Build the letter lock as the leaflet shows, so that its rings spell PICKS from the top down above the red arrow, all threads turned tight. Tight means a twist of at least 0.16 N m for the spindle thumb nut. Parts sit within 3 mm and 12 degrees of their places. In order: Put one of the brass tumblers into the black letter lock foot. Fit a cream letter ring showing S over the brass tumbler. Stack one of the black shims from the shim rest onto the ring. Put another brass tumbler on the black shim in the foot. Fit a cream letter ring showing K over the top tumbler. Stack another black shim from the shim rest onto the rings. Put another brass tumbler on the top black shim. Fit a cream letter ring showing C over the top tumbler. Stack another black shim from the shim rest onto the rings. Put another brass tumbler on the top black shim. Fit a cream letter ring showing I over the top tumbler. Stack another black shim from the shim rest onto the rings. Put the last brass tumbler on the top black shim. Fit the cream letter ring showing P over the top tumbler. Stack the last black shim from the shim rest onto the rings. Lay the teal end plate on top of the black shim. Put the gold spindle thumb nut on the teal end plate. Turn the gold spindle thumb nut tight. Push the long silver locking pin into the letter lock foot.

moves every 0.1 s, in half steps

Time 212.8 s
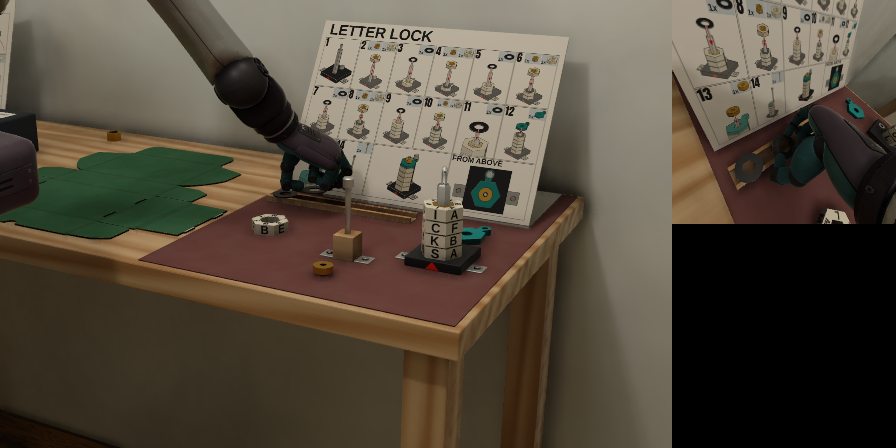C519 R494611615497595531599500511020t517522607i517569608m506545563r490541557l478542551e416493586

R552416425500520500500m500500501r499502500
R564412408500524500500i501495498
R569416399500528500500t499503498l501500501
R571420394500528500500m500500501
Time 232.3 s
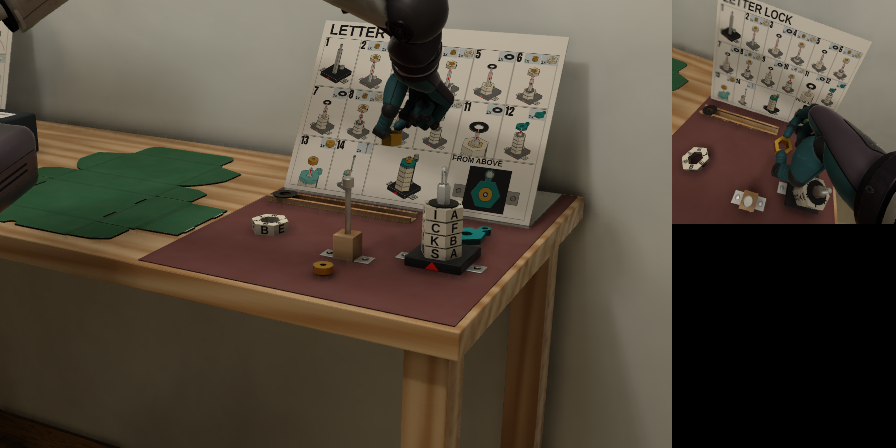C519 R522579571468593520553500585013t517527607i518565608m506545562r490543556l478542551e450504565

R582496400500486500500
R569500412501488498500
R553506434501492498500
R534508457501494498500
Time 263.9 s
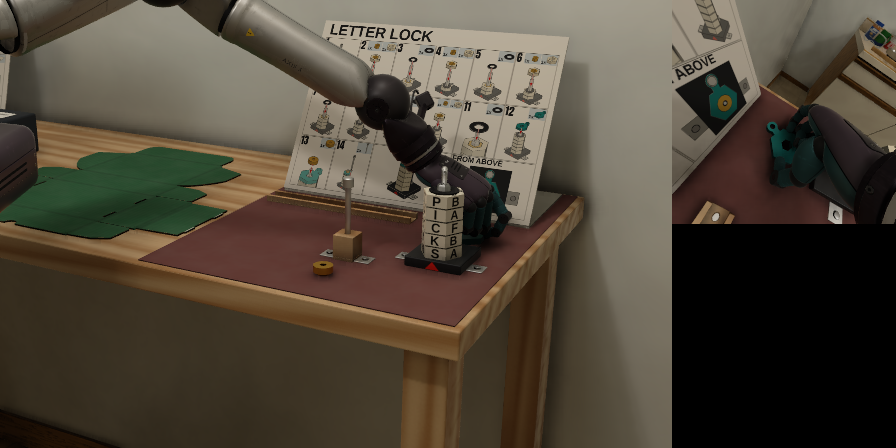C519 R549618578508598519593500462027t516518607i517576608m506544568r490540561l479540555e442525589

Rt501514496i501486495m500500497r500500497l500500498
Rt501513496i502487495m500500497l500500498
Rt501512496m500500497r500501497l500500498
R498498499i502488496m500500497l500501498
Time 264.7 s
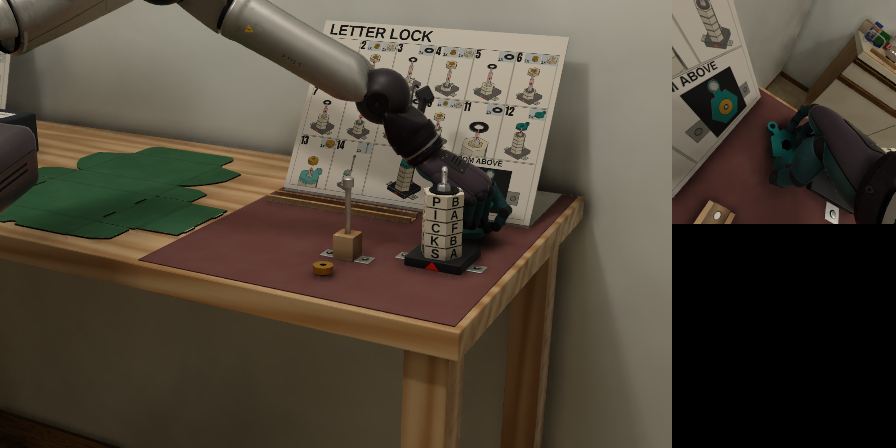C519 R549614579508598519593500462027t517518607i516576608m506545563r490542556l478541551e441525590

R493398485500494500500r500502499l500501499
R487376472500488500500
R476366453500478500500
R468368436500468500500e485364427
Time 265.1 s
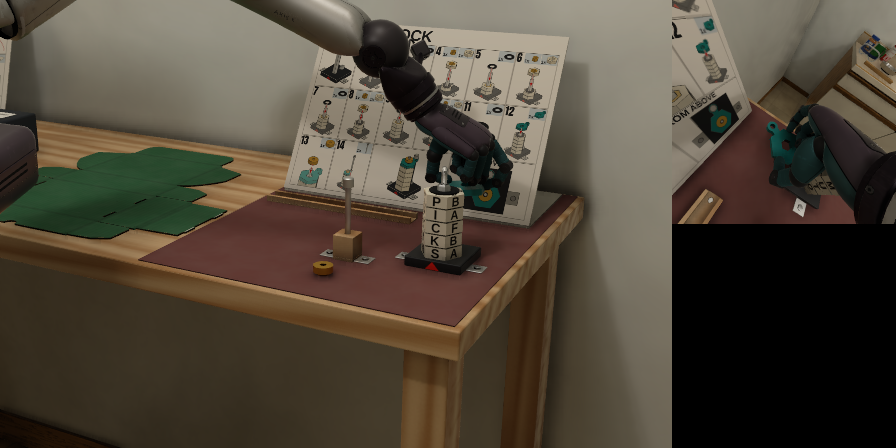C519 R547596574507598520595500469027t517518607i516576608m506545563r490543556l478542551e438511587

R461382418500460500500
R455402410500454500500
R455430412500454500500t500511497
R458458420500456500500
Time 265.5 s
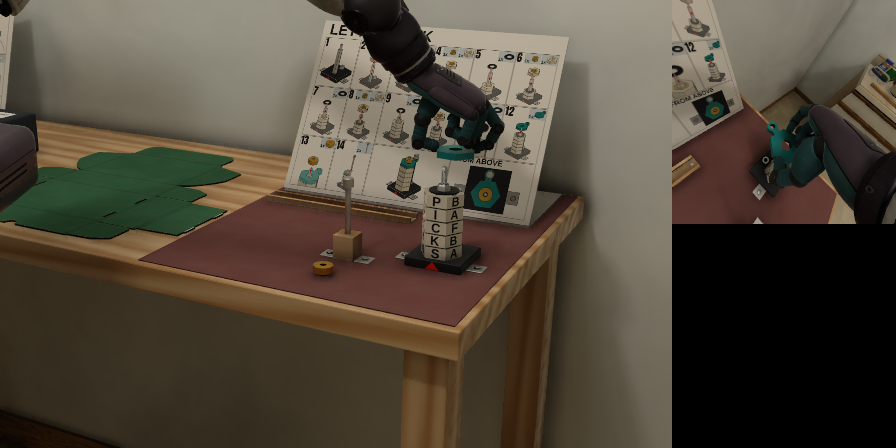C519 R540582561502598521600500491027t517518607i516576608m506545563r490543556l478542551e437491571

R468488440500466500500
R479508459500476500500
R486514478
hold
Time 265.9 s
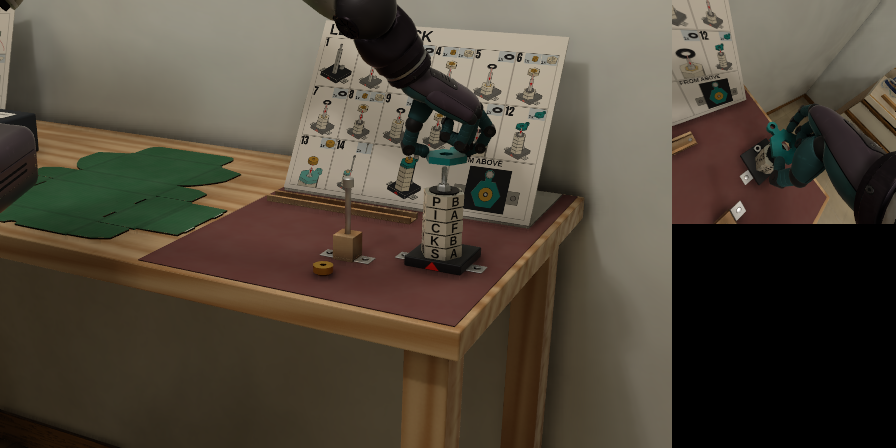C519 R537582554499598521600500504027t517518607i516576608m506545563r490543556l478542551e438485560

hold
hold
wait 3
R499512497502500501500
R499524497501500503500
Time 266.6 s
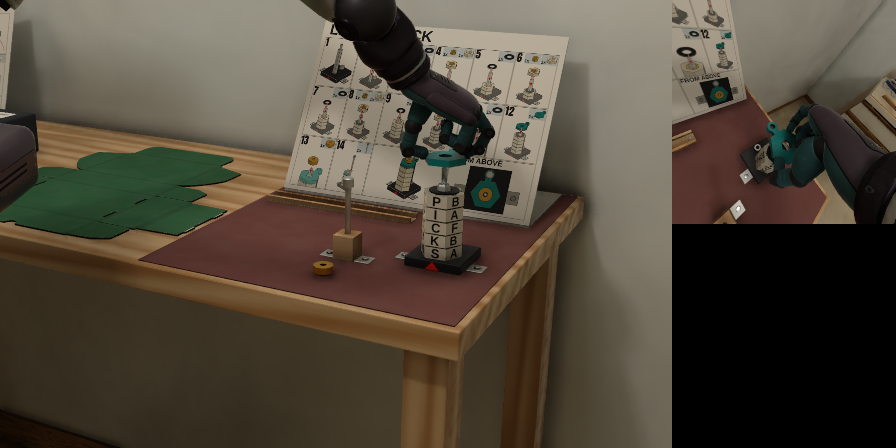C519 R537583554499598521600500505027t517518607i516576608m506545563r490543556l478542551e439485559

R499534496
R499534497
R498530499
R498524499
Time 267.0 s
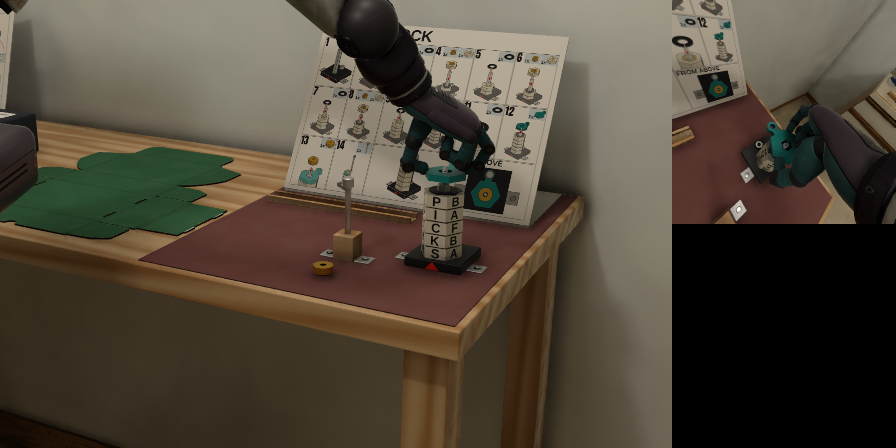C519 R537588554498598521600501505027t517518607i516576608m506545563r490543556l478542551e441488559

R498520499
R499516497t500508498i501491498
R498510499t500503499i500497499
Rt499499500i500501500
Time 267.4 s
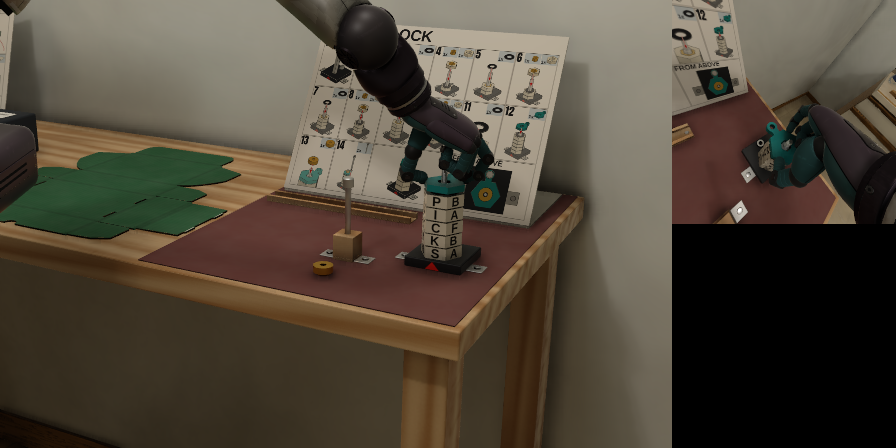C519 R537591554498598521600501505028t517518607i516576608m506545563r490543556l478542551e442489558

R498502499t499497501i499504501
Rt499496502i499505502
hold
Ri500501501m500499504r500499502l500499501
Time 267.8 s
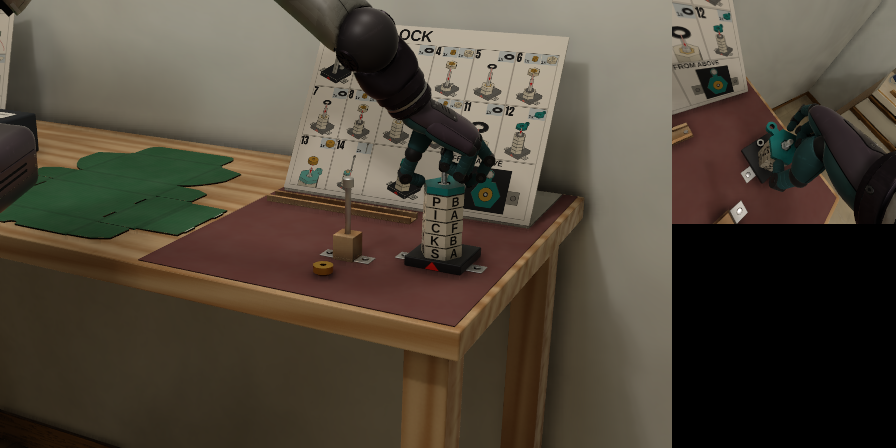C519 R537592554498598521600501505034t516514609i515580610m506545563r490543556l478542551e443489558

Rm500499507r500498506l501498505
Rm500499507r500499504l500498504
Rm500500506r500497504l501498504
Rm500500504r500498504l501498503
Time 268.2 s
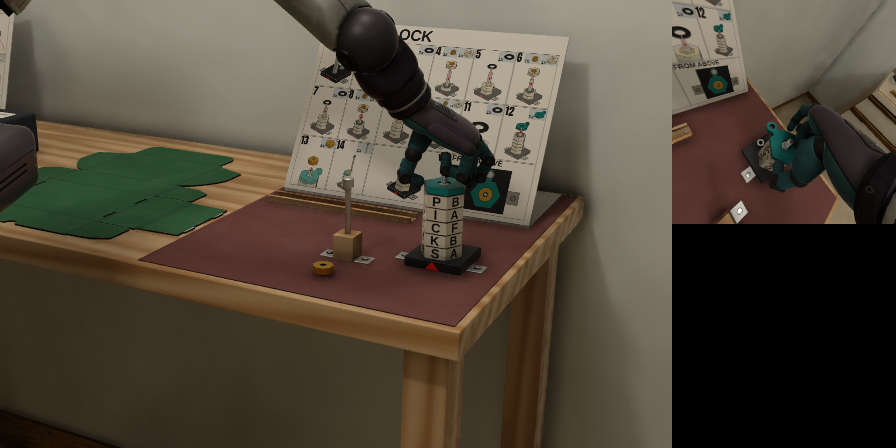C519 R537592554498598521600501505033t516513609i516580610m506543571r490541561l478539555e443489558

Rm500500503
Rl500500502
R498496499r500500502
R498482499
R494464498r500501501l500501501e485488507
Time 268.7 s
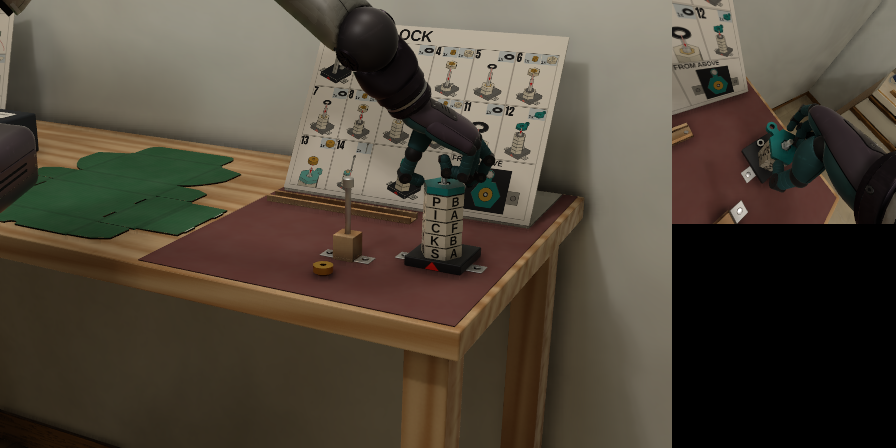C519 R537591554498598521600501505033t516513609i516580610m506543574r490539565l478538558e442489558

R477446492498494499500r500501501e471470505
R453440483494488498500t500505497i500495497
R419460471488476498500
R391492462484468497500i501496498
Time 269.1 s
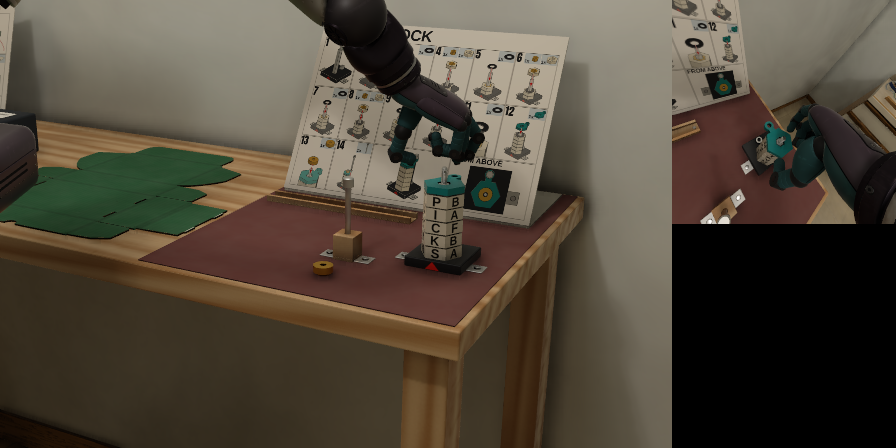C519 R531583552497598518599501510028t516517607i516576608m506543574r490540566l478539559e436482558

R373526457482464496500t501505499i501495500
R369552456480462495500e467458450
R373572457481462493500t501502500i500499500e486476457
R380586460483464494500t500504499i500495498m500500499r500500499
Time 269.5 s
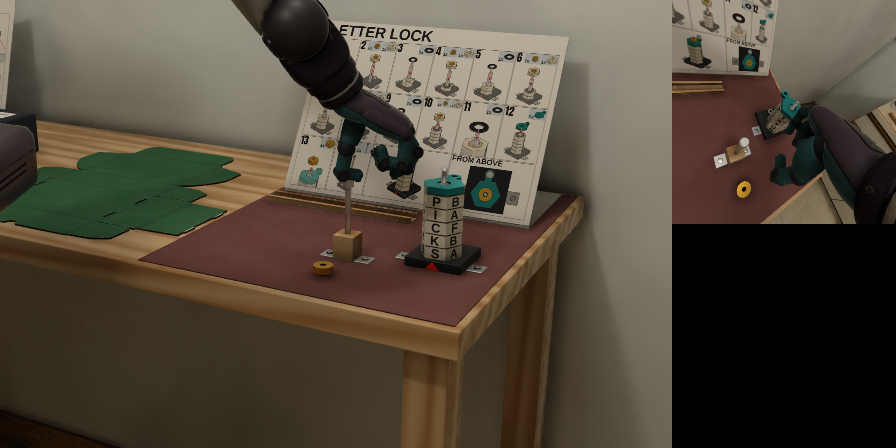C519 R512589545497600508596500529021t517521606i517572608m506543574r490540566l478539559e430475550

R397594466485470495500t500501500i500499500m500501500r499500500
R418596473489476496500t500502500i501495499m500500499r500500499
R443586482491484497500t500499501i500501501m500500501r500500501
R466568488495490496500
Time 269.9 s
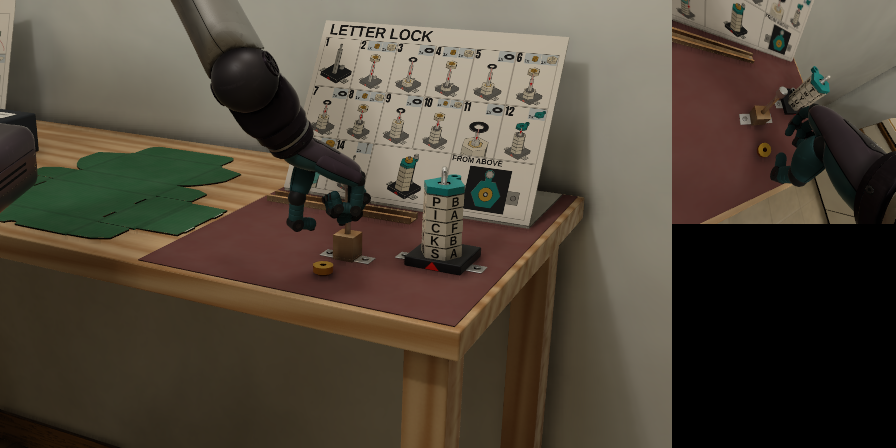C519 R498604541499600501590500543017t517524606i517568607m506543573r490540566l478539559e435478548

R483544494t500499500
hold
R496508499
hold
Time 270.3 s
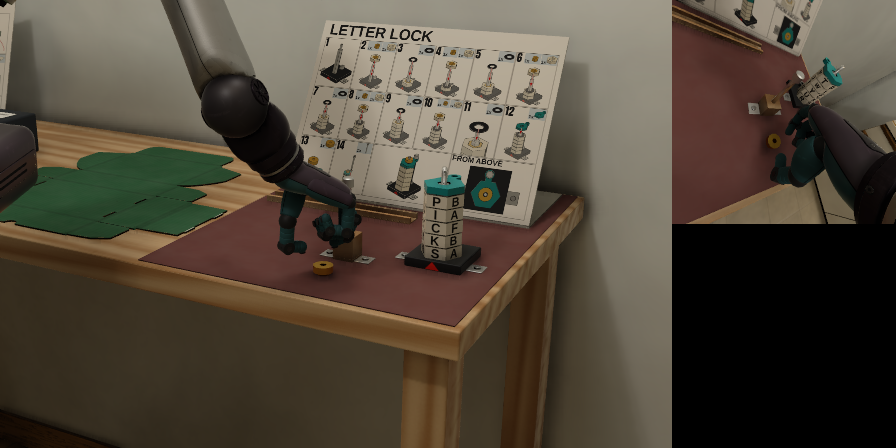C519 R496610540500600500590500545019t517523606i517570608m506543574r490540566l478539559e439481549

hold
hold
R505514510
R510526520
R510538520
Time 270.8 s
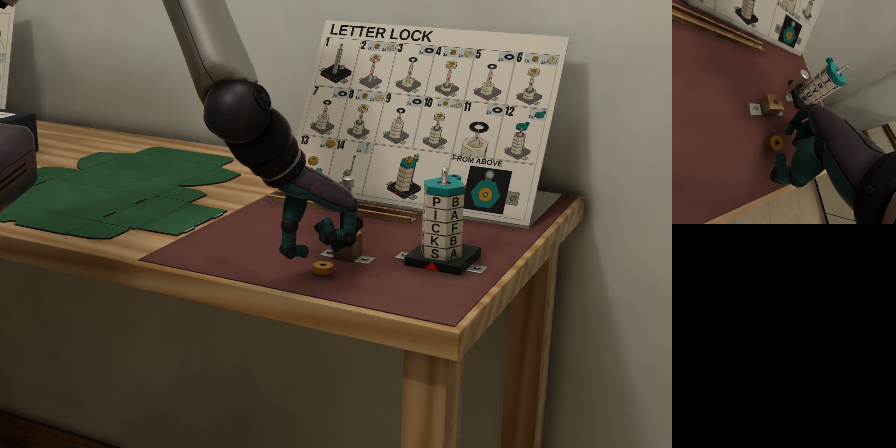C519 R497612541500600500590500544019t517523606i517570608m506543574r490540566l478539559e440483550

R505538515
R502528505
R499518502500500500500
R498510499
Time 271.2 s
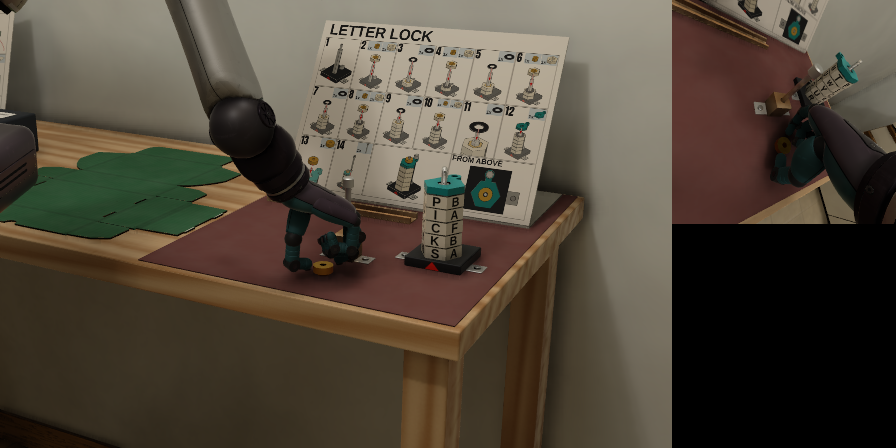C519 R498617543500600500590500545019t517523606i517570608m506543574r490540566l478539559e443487552

hold
hold
Rt501505500i501495500
hold
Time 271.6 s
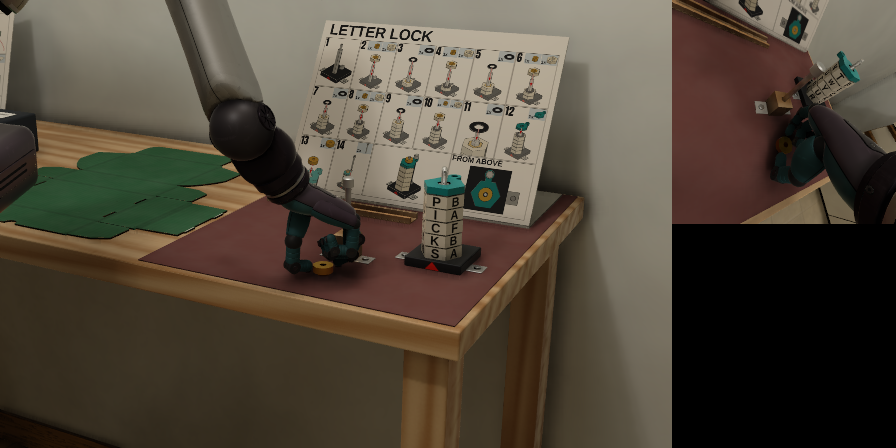C519 R498617543500600500590500545016t517525606i518568608m506543574r490540566l478539559e444488553

Ri500495500
Rt500502500i500496500
hold
Rt500501499i501496498m500500499r500500499
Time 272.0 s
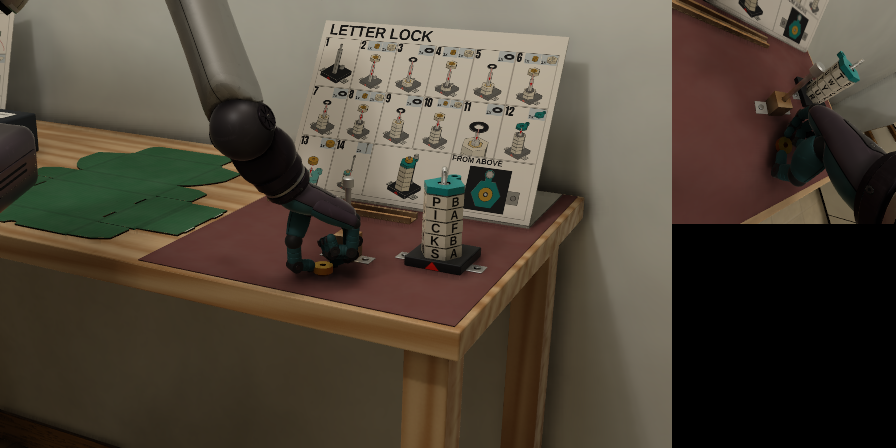C519 R498617543500600500590500545012t517527607i518564608m506543574r490540566l478539559e444488553

Rt501511495i502488494m500500497r500500497l501500498
Rt502519491i504482489
Rm500500497r500500497l501501497
Rt502520491i504482491m500500497r500500497
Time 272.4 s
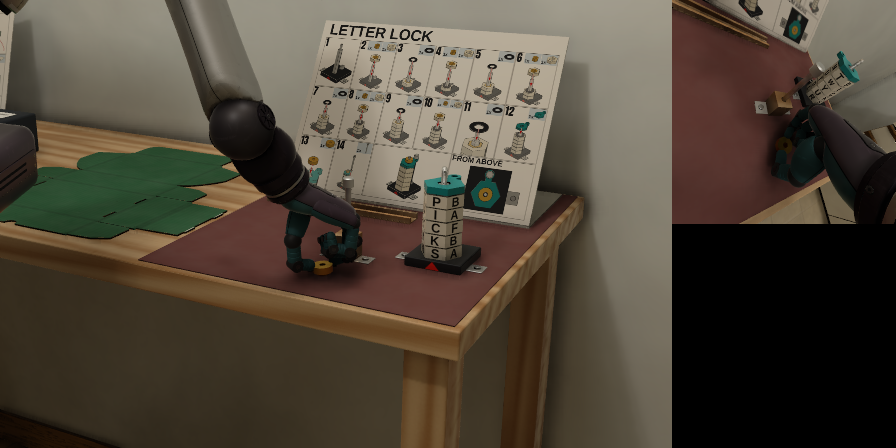C519 R498617543500600500590500545011t518528607i518564607m506543571r490540563l479540556e443488553

Rt501518492i503483492m500500497r500500497l500500498
Rt501517492i503484493m500500497r500500497l500500498
Rt501515493i503486493m500500497r500500497l500500498
Rt501513493i503487493m500500497l500501498
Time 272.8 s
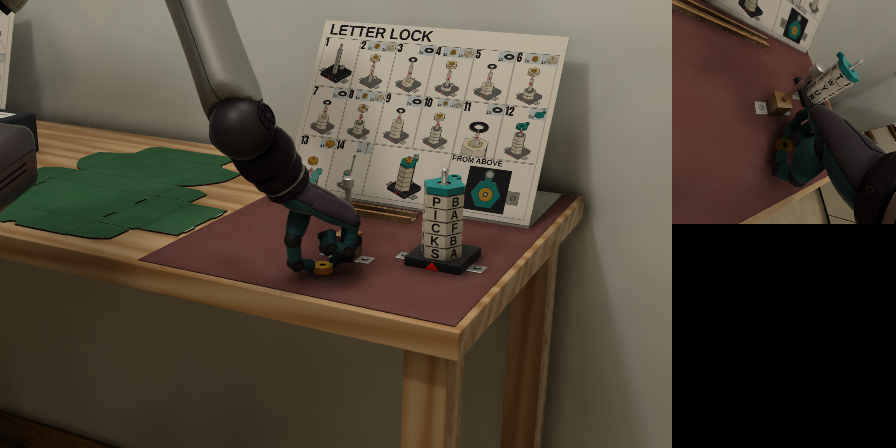C519 R498617543500600500590500545011t517528607i518563608m506544567r490540559l479540554e443487552

Rt501511494i502488494m500500497r500501497l500501498
R498500499t501510495i501490495m500500497l500501498
R498494499t500509495m500501498
R498484499t500508496r500501499l500501499
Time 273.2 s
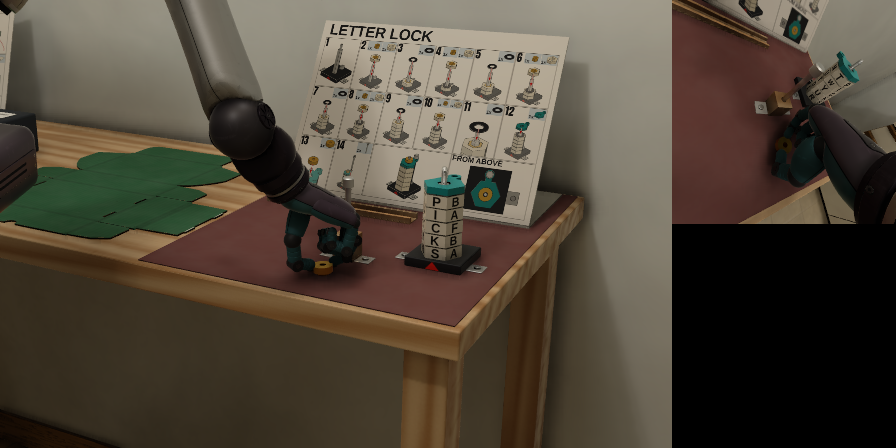C519 R498617543500600500589500545011t518528607i518564608m506544563r490541557l478541552e443487552

R500464500i502491496m500501499
R504442501r499501499
R521418505500498500500r499501499
R540402512500496500500
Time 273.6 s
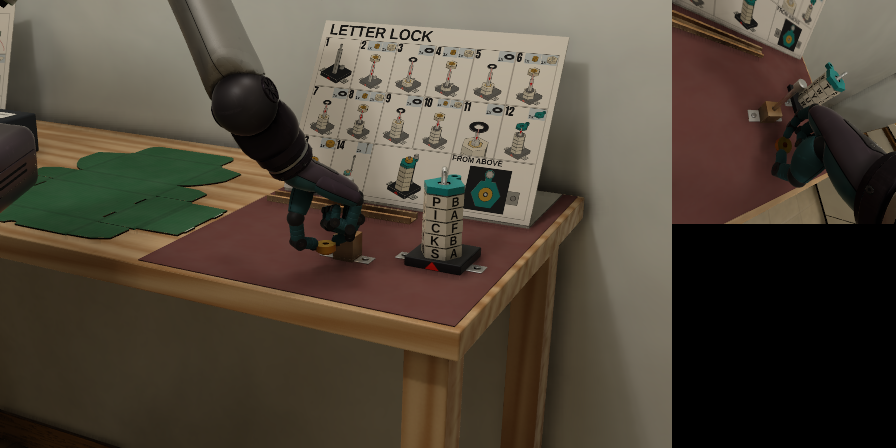C519 R499608543500600500589500545011t518528607i518564608m506545563r490542556l478542551e439482551

R562396517500494500500t500507496
R577398521500494500500r500501500
R589406525500492500500i501492496
R594412527500492500500
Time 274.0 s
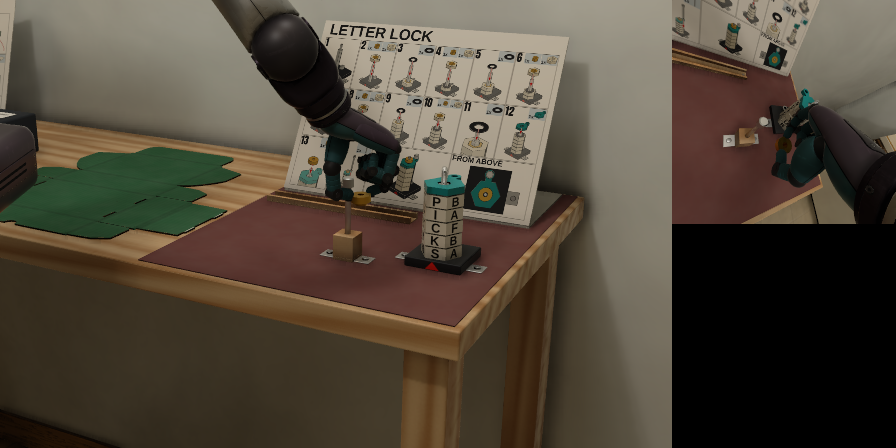C519 R512592547500600500587500548011t517528607i518564608m506545563r490543556l478542551e433476549

R600420529500492500500
R602428529500492500500
R600442529500492500500
R591458526
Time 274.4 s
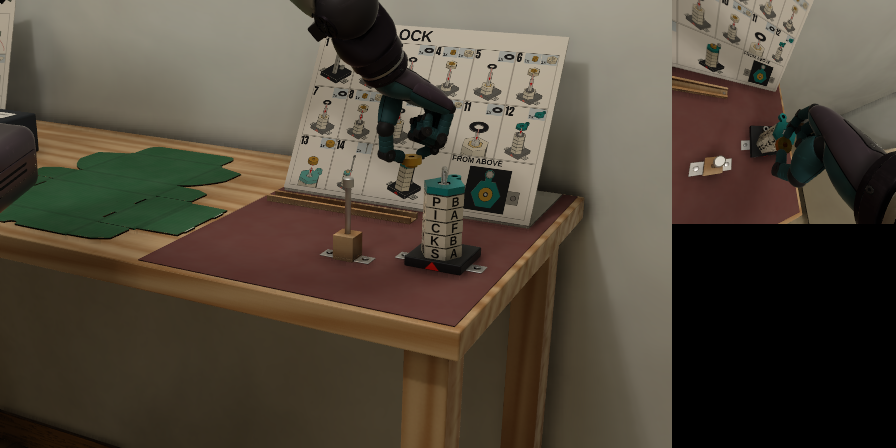C519 R528582551500600500585500552011t517528607i518564608m506545563r490543556l478542551e435480552

R569482522500494500500
R546500514
R525506507
hold
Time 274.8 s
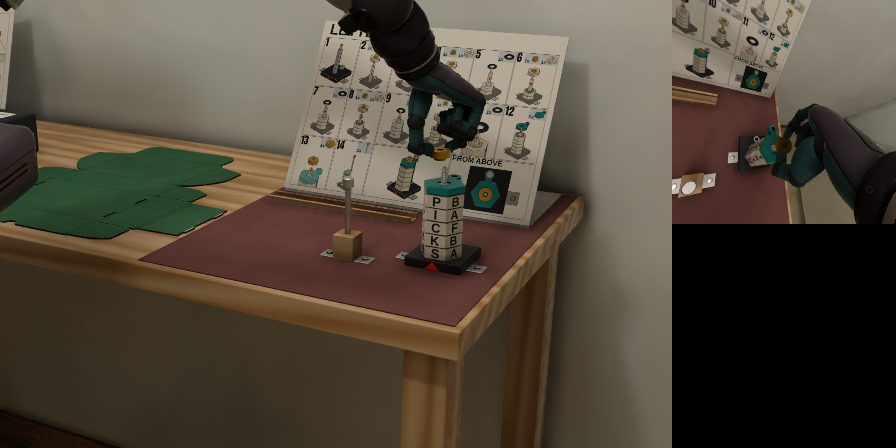C519 R536581553499600500584500554011t517528607i518564608m506545563r490543556l478542551e440485554

R502502501
R498500499501500498500
hold
hold
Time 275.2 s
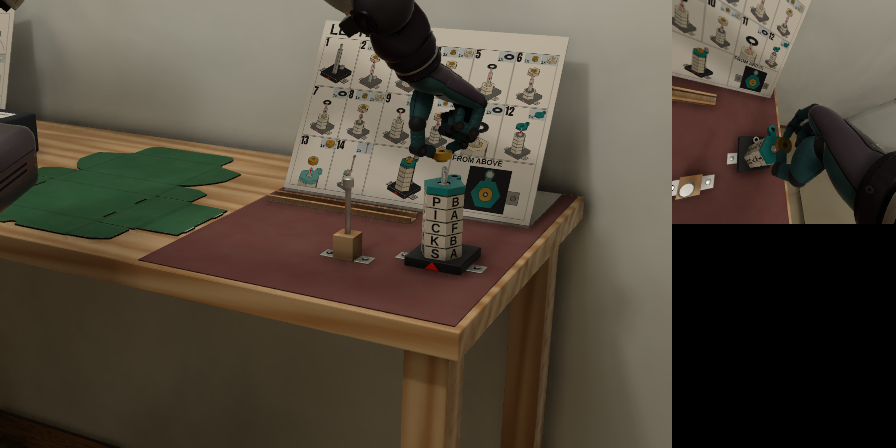C519 R536582553500600500584500554011t517528607i518564608m506545563r490543556l478542551e441485554

hold
R498498499
R500500500503500503500
R503504499504500506500
R505508498504500508500
R507510498502500505500
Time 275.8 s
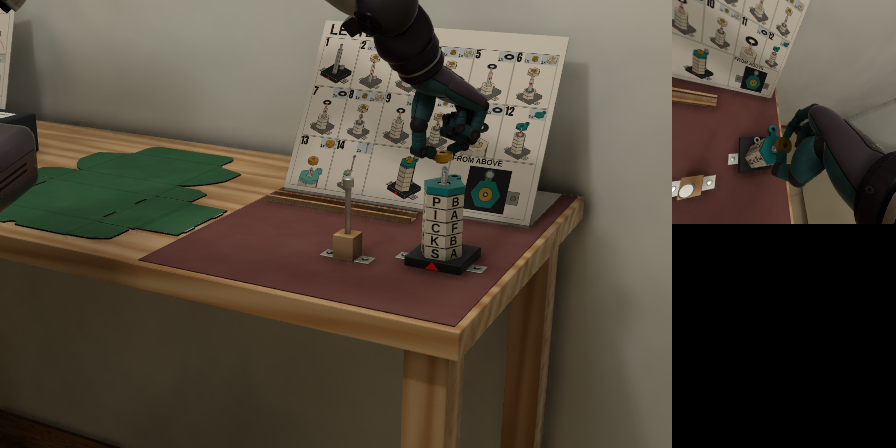C519 R536582553498600502584501554011t517528607i518564608m506545563r490543556l478542551e442486553

R504512499
R501512498
R498512499
R498514499
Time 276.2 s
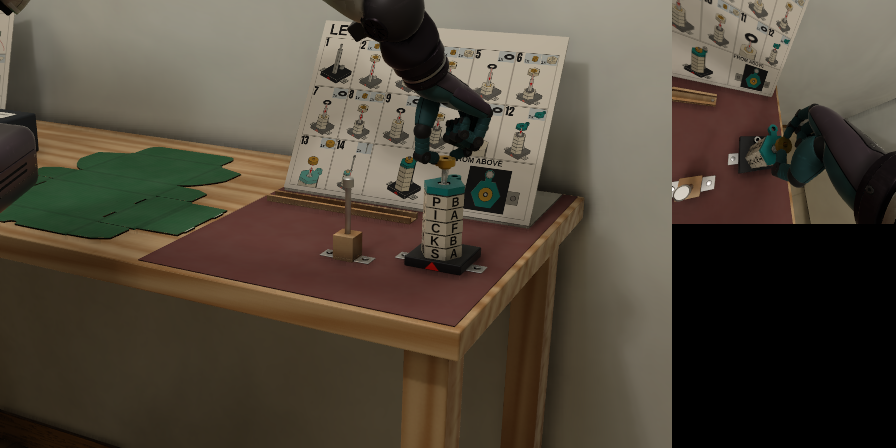C519 R537584553497600503584502554011t517528607i518564608m506545563r490543556l478542551e444488553

R498516499
R498514499t501505498i501495498
Rt500501500i500499500
Rt500498500i500502500
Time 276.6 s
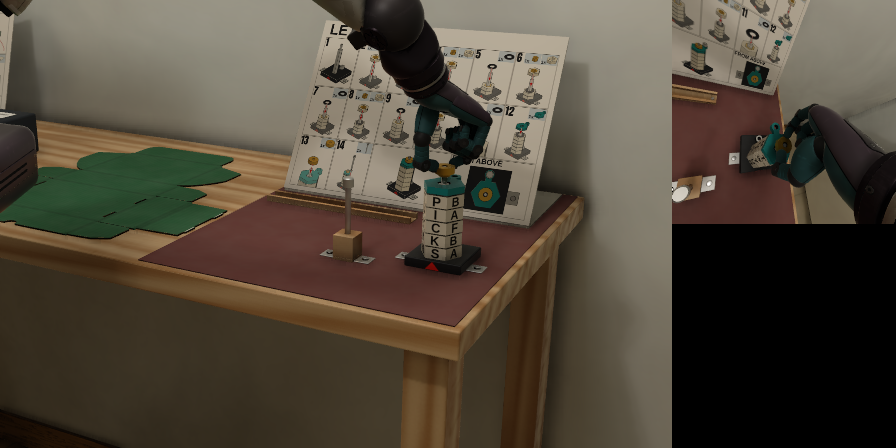C519 R537587553496600503584502554011t518528607i518564608m506545563r490543556l478542551e445489553

Rt499495501i499504500
Rt499495500i499505500
Rt499498500i499504500m500499504r500498503l501498502
Rt500500499m500499506r500497504l500499503
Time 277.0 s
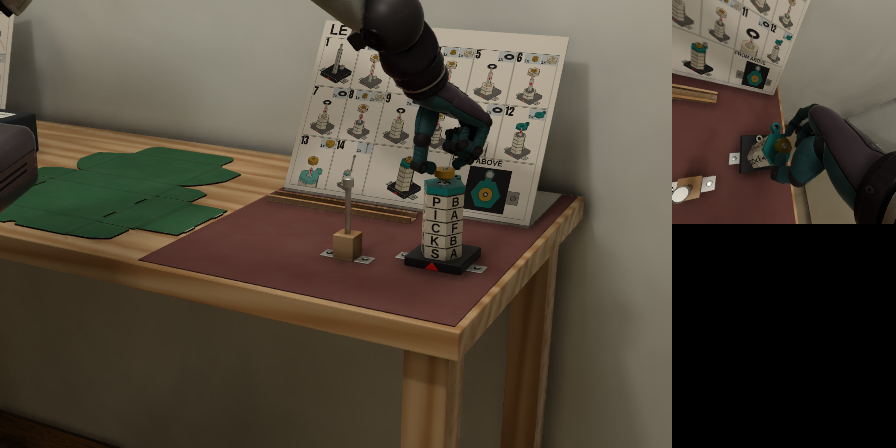C519 R537587553497600503584502554018t517523607i517569608m506544564r490542557l478542552e445489553

Rm500500506r500498506l501498505
R496498499t499493500i499509499m500500506l500499504
R494498498t498486509i498518513m500500505
R493496495501500498500t499483515i498521517m500500504r500500502l500500502
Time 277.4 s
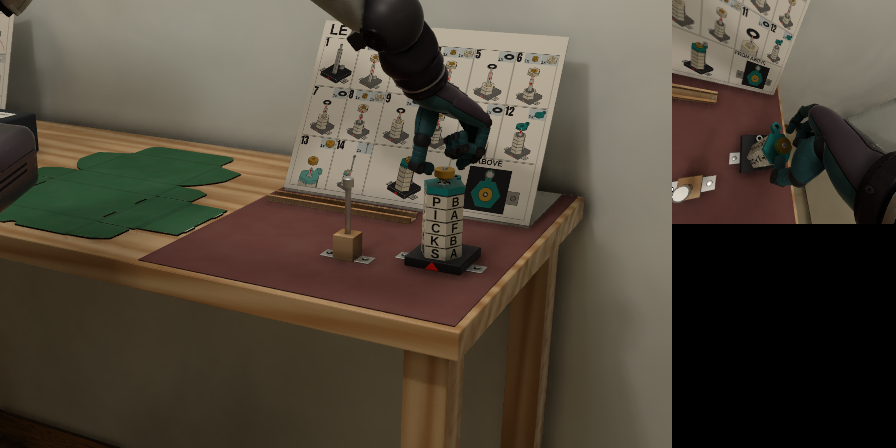C519 R537587553497600503584502554029t516517610i516579613m506544572r490540563l478540557e445489553

R491494495499500497500t502485515r500500502
R489494494t501491508r500500502l501500502
R489494494t501497503r500500502
R489494494499500497500t500498501
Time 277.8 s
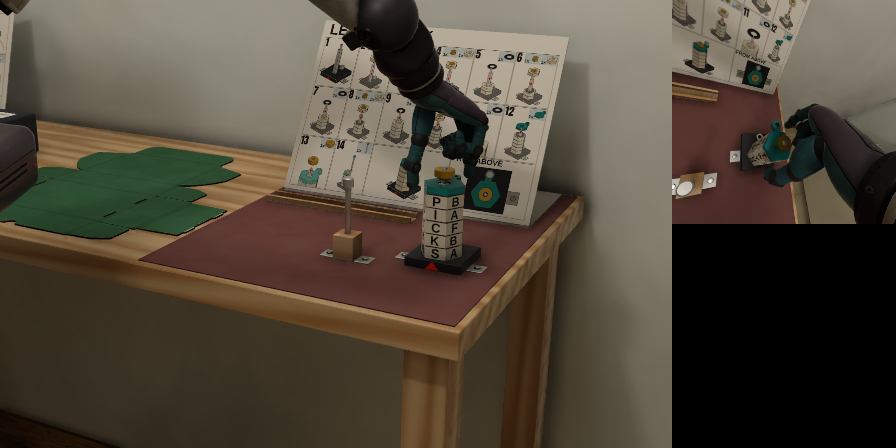C519 R536586553498600502584501554051t517502624i515593625m506544574r490540565l479540559e443488552

R491494495t498499500l500499501
R489496494499500497500
R489496494
R489498494498500499500
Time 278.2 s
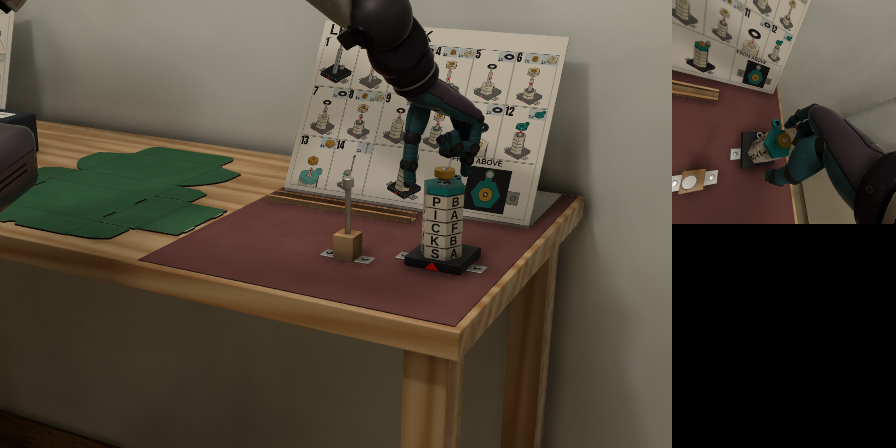C519 R535586552499600502584500554052t515502624i515593625m506544574r490540566l478539560e442486552

R491496495
R491498495499500497500
R489498494499500497500
hold
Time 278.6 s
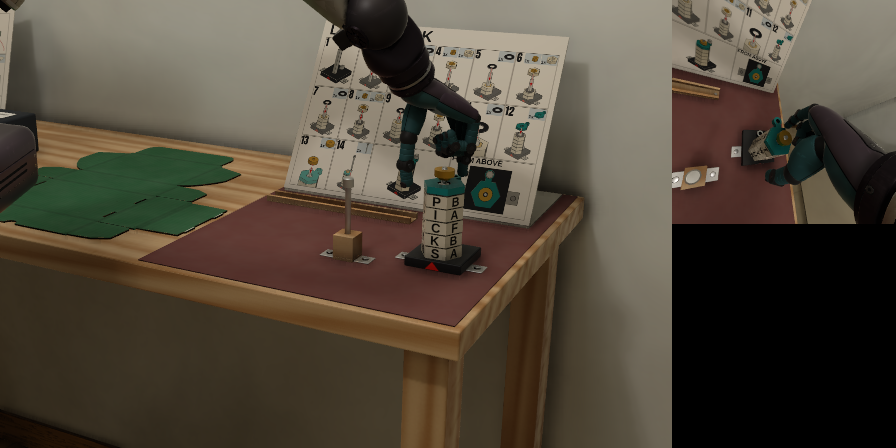C519 R533586551500600501584500554052t515501624i515593625m506544574r490540566l478539560e441485552

R493498495498500499500
hold
hold
hold
R487498493e495496502
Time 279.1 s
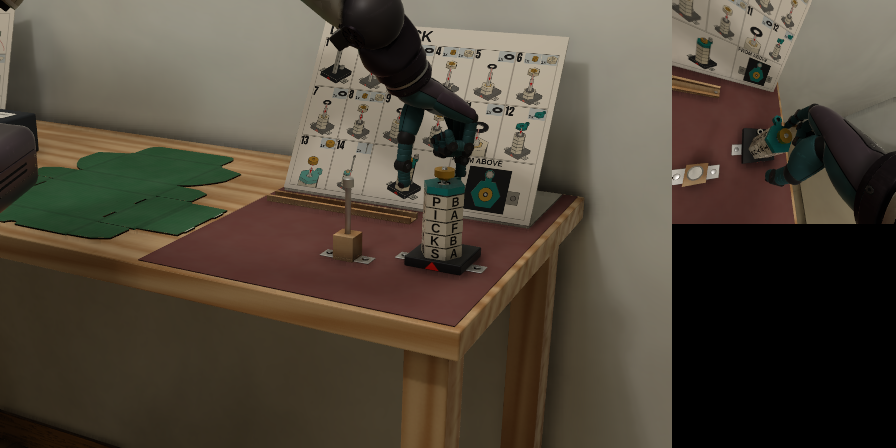C519 R533585551500600500584500554052t515501624i515593625m506544574r490540566l478539560e441485552

R479498486e492492499
R482498479
R490498475
R493500472
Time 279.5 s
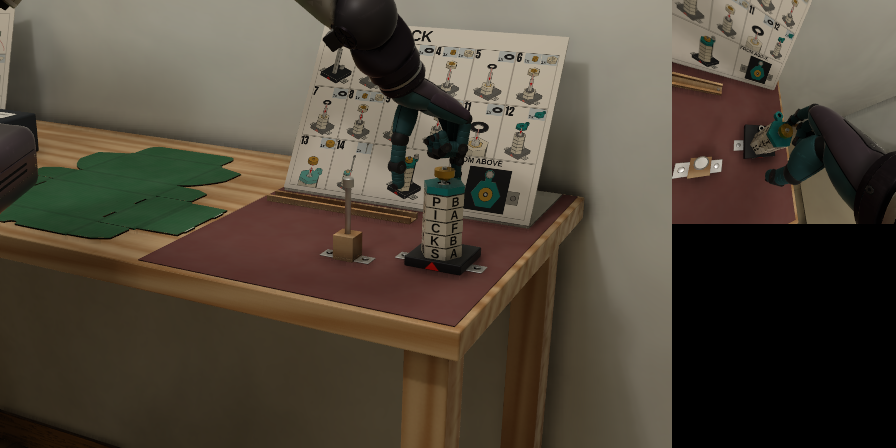C519 R531585548500600500584500554053t515501624i515596625m506544574r490540566l478539560e440484551

R489500471i500496501
R481500474i500494501
R475498481i500492502
R470498489i501489502
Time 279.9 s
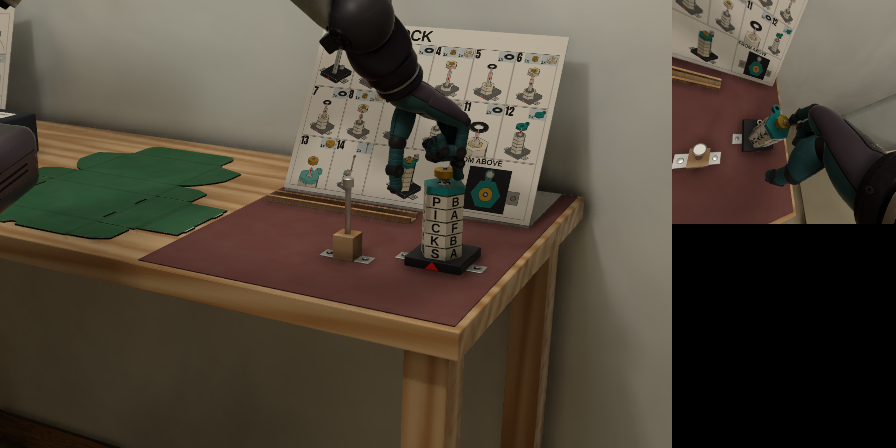C519 R530585544500600500584500554055t515501624i513599624m506544574r490540566l478539560e440483549

R466500499i502488502
R468500512i504488502
R474500525i504492501
R485500531i504497501
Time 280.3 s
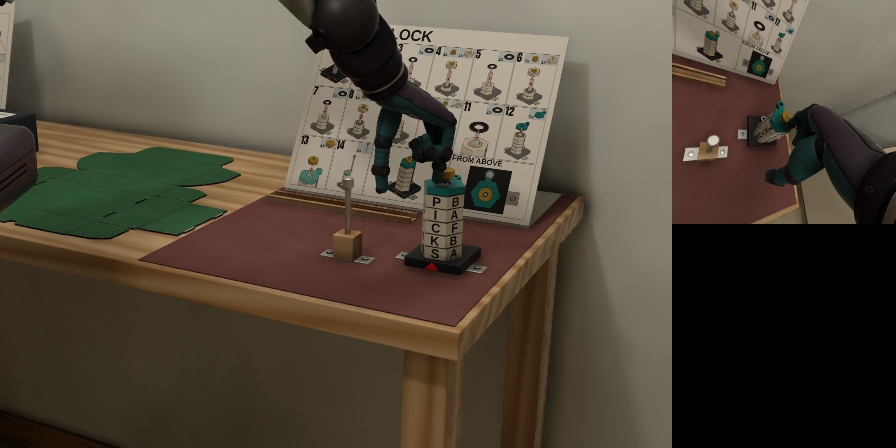C519 R525585544500600500585500553048t515501624i514585626m506544574r490540566l478539560e437480549

R495502532i503502500
R504500531i502505500
R512500527i501508499
R520500522i500510499
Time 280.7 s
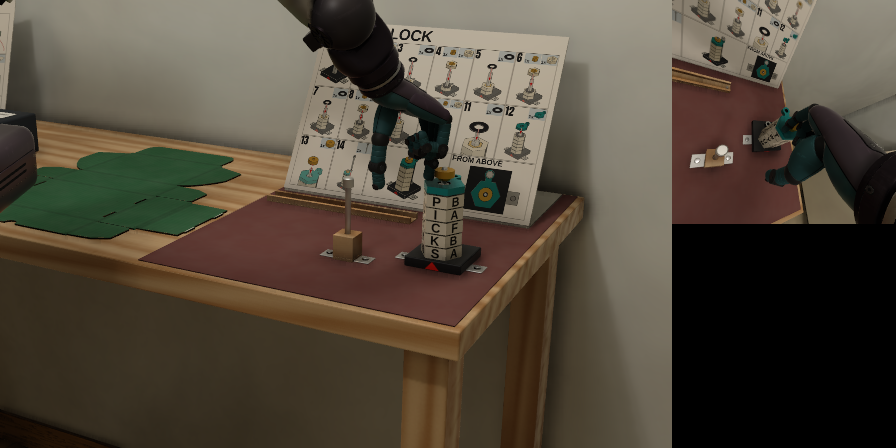C519 R525585549500600500584500554047t515501624i517582626m506544574r490540566l478539560e437480551

R526500511i499512499
R530500500i499514499
R527498488i498512498
R522498478i498509498
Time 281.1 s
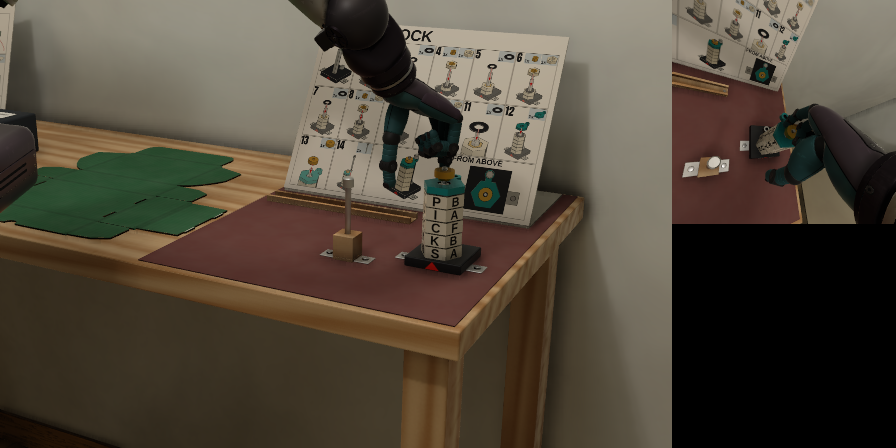C519 R529586550500600500584500555053t515501624i518595625m506544574r490540566l478539560e439483551

R514498473
R501498473i497500500
R492498474i497497501
R483498477i498495501
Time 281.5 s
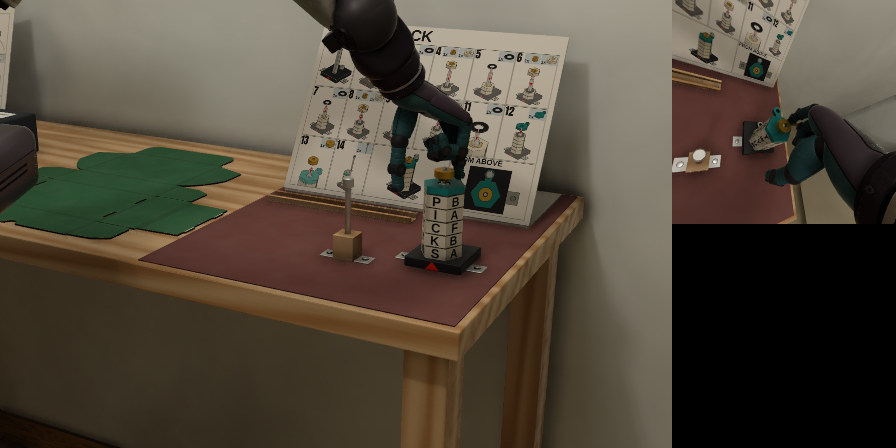C519 R530586546500600500584500554056t515501624i514600624m506544574r490540566l478539560e440483550

R476498483i499493501
R472498490i500491502
R468498499i502489502
R470500513i503489502
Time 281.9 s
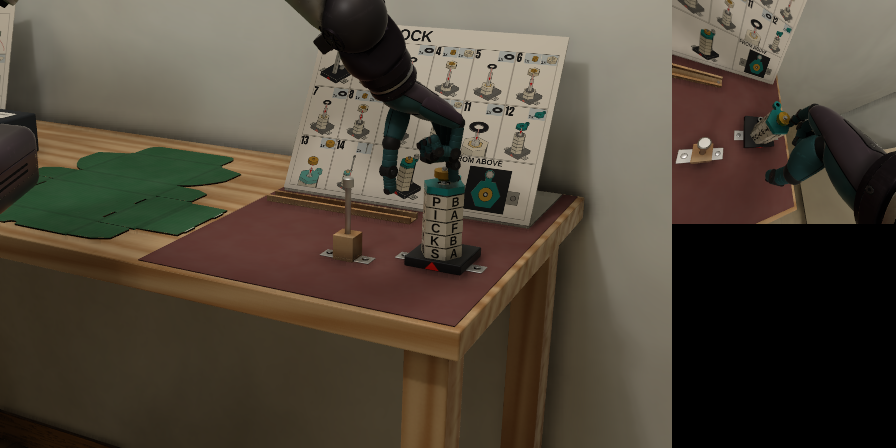C519 R527585543500600500585500553054t515501624i511597624m506544574r490540566l478539560e439481548

R474500525i504490502
R482502532i504495501e490496516
R492500535i504500500e496500518
R503500533i503504500e500506517
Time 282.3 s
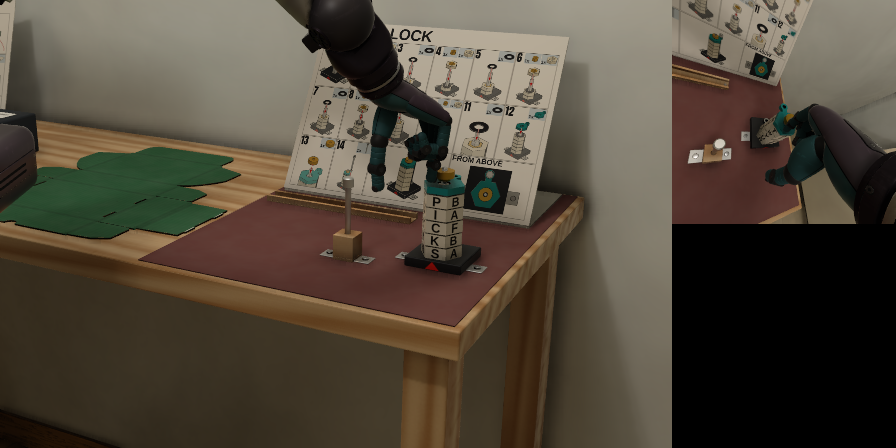C519 R524585546500600500585500553047t515501624i515583626m506544574r490540566l478539560e437480550

R513500530i503507500e505510515
R521500520i502510500e511514512
R526500511i500513499
R528500499i500513499
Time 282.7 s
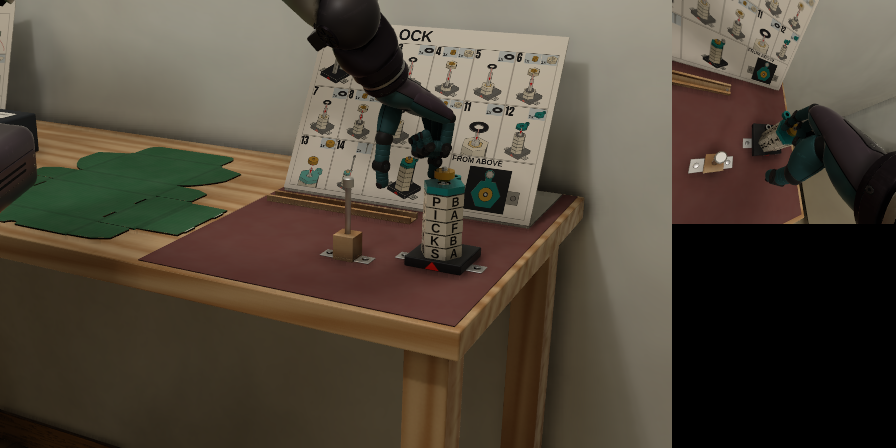C519 R526586550499600500584500554049t515501624i519587626m506544574r490540566l478539560e438481552

R527498488i497511498
R522498478i497507498
R514498473i496502499
R501498473i498499500
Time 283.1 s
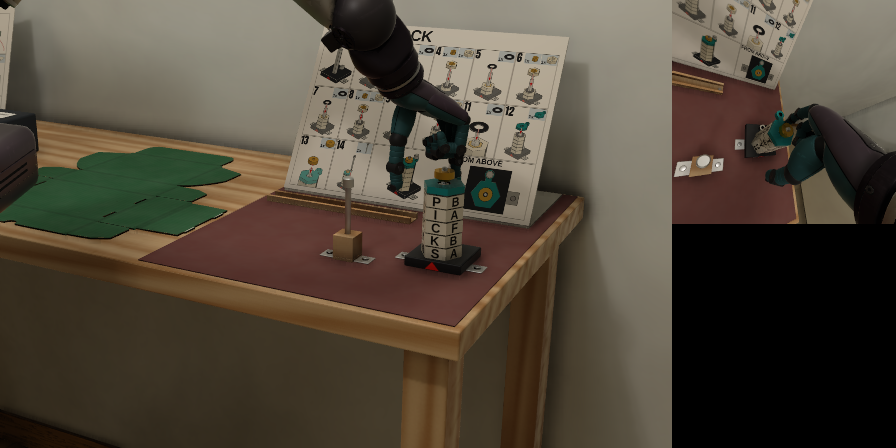C519 R531586548500600500584500554055t515501624i516599624m506544574r490540566l478539560e440483551

R492498474i498496501
R484498479i499495501
R476498483i500493501
R472498490i501490501
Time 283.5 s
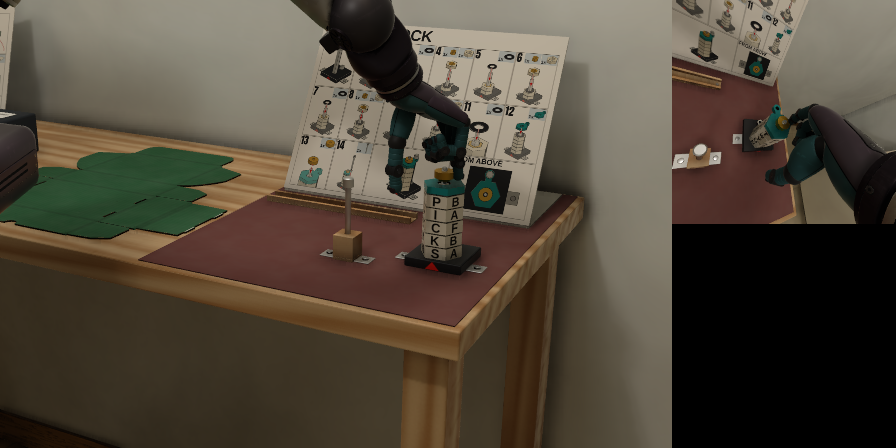C519 R530586545500600500584500554056t515501624i513600624m506544574r490540566l478539560e440483549

R466498499i502489502
R468500512i503488502
R472500524i504490502
R482500534i505494501
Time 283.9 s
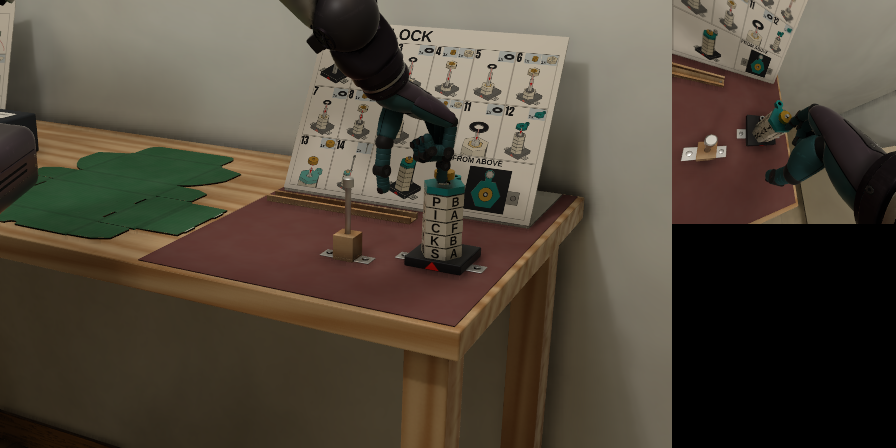C519 R525585544500600500585500553049t515501624i512587625m506544574r490540566l478539560e437480549

R491502537i505499501
R504500531i503503500
R514500526i501506500
R521500518i500509500
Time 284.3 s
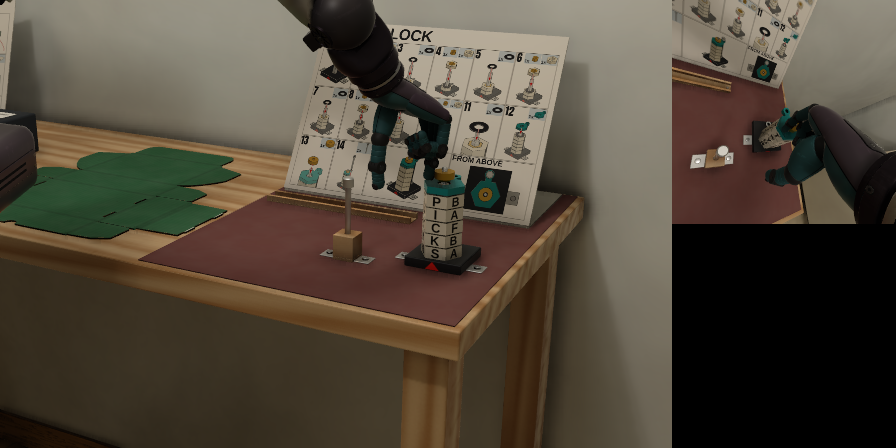C519 R525585549500600500584500554047t515501624i518582626m506544574r490540566l478539560e437480551

R526500511i499511499
R528500499i499512499
R529498491i499511498
R529498491i498509499
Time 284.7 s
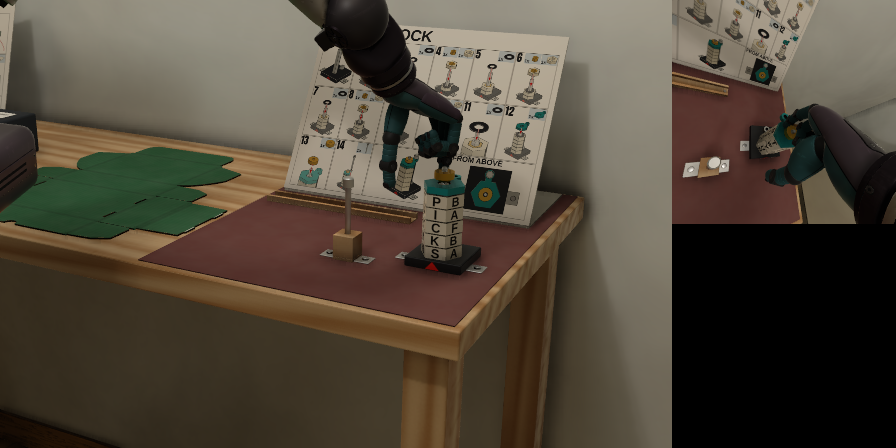C519 R529586551500600500584500555053t515501624i519594625m506544574r490540566l478539560e439482551

R528498499
R519498507i497498500
Ri498495500
Ri499495500
